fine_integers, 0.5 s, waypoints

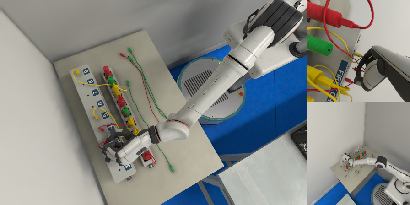R 945 151 186, 64 -69 -34, 74 67 2, 0, tips 24 53 154, 26 79 157, 9 64 88, -15 62 79, -32 60 72. Base. Camera 849 273 891, -20 -25 -95, -89 45 7
94485,15125,18574,8020,17872,-5399,0,2354,5281,15384,2588,7891,15701,911,6411,8846,-1458,6157,7931,-3153,5970,7189,0,0,0

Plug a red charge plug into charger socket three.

94556,15097,17461,8652,17352,-4339,0,2763,7528,14208,3094,5606,14255,912,6410,8856,-1478,6178,7926,-3085,5962,7191,5,-11,-8
